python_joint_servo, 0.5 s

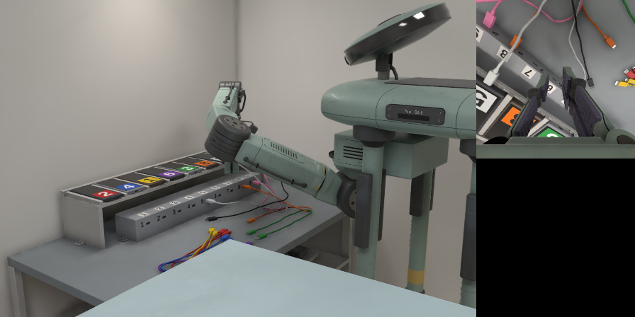R joints -54 114 74 100 -116 -97 -99, 696 -26 143, 4 -3 -100, -72 69 -5, 22. Torso joints 587. Base. Camera -461 1153 570, 67 -70 -23, -73 -69 -2
arm.servo_j([-0.937, 1.996, 1.298, 1.750, -2.030, -1.689, -1.719])
arm.gripper.move(0.022)
torso.move(0.587)
base.move(0.000, 0.000, 0.000)

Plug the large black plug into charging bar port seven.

arm.servo_j([-1.239, 1.921, 1.336, 1.929, -1.956, -1.585, -1.885])
